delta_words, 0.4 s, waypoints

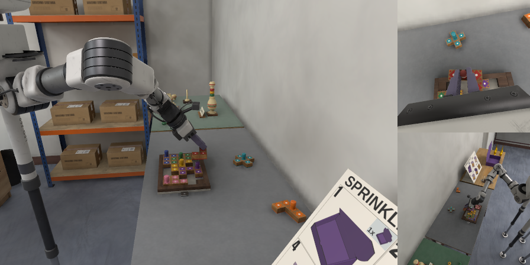R 8 402 903, 63 76 13, 22 -1 -98, 15. Base. Camera 507, 0 36 93, 100 1 0

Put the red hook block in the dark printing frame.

R left 25 down 12 away 27 ccw 5 close 15 B499500500
